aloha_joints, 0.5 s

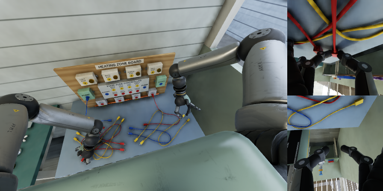R joints 105 43 -137 107 -79 25 -132, 329 -346 187, -57 -14 -81, 12 -99 8, 25, tips 0 -22 145, 23 102 129, 0 20 146, -23 100 131. L joints 79 24 -144 109 -72 -16 -155, 264 350 18, -22 53 -82, -91 -41 -2, 6, tips 0 12 143, 23 -92 138, 0 -12 146, -23 -77 145. Torso joints 856. Base. Camera 127 -19 774, 58 -15 -80, -24 -97 0
[1.383, 0.424, -2.511, 1.910, -1.248, -0.281, -2.705, 0.05, 0.000, 0.012, 0.143, 0.023, -0.092, 0.138, 0.000, -0.012, 0.146, -0.023, -0.077, 0.145, 1.837, 0.750, -2.394, 1.870, -1.372, 0.444, -2.308, 0.20, 0.000, -0.022, 0.145, 0.023, 0.102, 0.129, 0.000, 0.020, 0.146, -0.023, 0.100, 0.131, 0.856, 0.000, 0.000, 0.000]

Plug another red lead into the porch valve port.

[1.489, 0.506, -2.406, 1.927, -1.307, -0.051, -2.568, 0.00, 0.000, -0.014, 0.128, 0.023, -0.079, 0.145, 0.000, 0.029, 0.118, -0.023, -0.072, 0.147, 1.837, 0.750, -2.394, 1.869, -1.372, 0.445, -2.308, 0.20, 0.000, -0.023, 0.144, 0.023, 0.102, 0.129, 0.000, 0.021, 0.146, -0.023, 0.104, 0.128, 0.856, 0.000, 0.000, 0.000]
